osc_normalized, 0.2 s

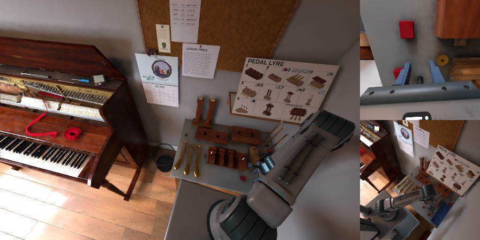R 397 -235 21, 0 0 -100, 99 14 0, 40. Base. Camera -2 172 920, 62 18 -76, 28 -96 0

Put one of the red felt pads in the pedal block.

[0.000, 0.000, 0.026, 0.000, 0.000, 0.000, 0.27, 0.000, 0.000, 0.000]
